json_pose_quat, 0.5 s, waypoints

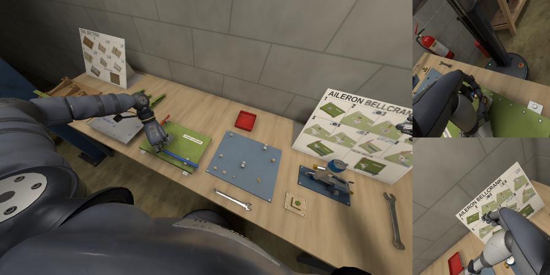R 462 -384 359, 58 69 -43, 63 -72 -29, 96, tips 15 -12 123, 21 106 124, 4 106 125, -13 107 122, -28 104 102. L 370 335 43, 0 -1 -100, 70 71 0, 2, tips 18 -34 106, 20 -57 108, 7 -45 63, -10 -42 56, -22 -42 51. Base. Head 17 56. Camera 118 21 613, 54 16 -83, 29 -96 0
{"right": {"position": [0.462, -0.384, 0.359], "rotation": [0.301, -0.816, -0.225, -0.440], "gripper": 0.096, "thumb": [0.015, -0.012, 0.123], "index": [0.021, 0.106, 0.124], "middle": [0.004, 0.106, 0.125], "ring": [-0.013, 0.107, 0.122], "little": [-0.028, 0.104, 0.102]}, "left": {"position": [0.370, 0.335, 0.043], "rotation": [0.002, 0.379, 0.925, -0.003], "gripper": 0.002, "thumb": [0.018, -0.034, 0.106], "index": [0.020, -0.057, 0.108], "middle": [0.007, -0.045, 0.063], "ring": [-0.010, -0.042, 0.056], "little": [-0.022, -0.042, 0.051]}, "base": [0.000, 0.000, 0.000], "head": [0.293, 0.972]}

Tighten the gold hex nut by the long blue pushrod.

{"left": {"position": [0.370, 0.336, 0.042], "rotation": [-0.002, 0.495, 0.869, -0.001], "gripper": 0.007, "thumb": [0.018, -0.030, 0.106], "index": [0.020, -0.061, 0.108], "ring": [-0.010, -0.043, 0.056], "little": [-0.021, -0.042, 0.051]}}
